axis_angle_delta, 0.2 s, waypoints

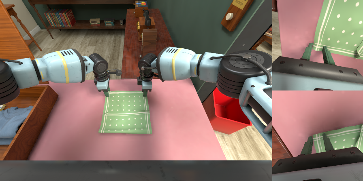R 581 -51 14, 0 1 -100, -100 -4 0, 33. L 580 167 14, 0 -1 -100, -100 -4 0, 33. Base. Head 0 52. Camera 184 0 535, 62 0 -79, 0 -100 0

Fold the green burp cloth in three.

right position: -0.4 0.0 -0.3; rotation: 0.22 0.32 -0.92 0.1; gripper: 2.6
left position: -0.3 0.0 -0.3; gripper: 2.7
base: 0.0 0.0 0.0
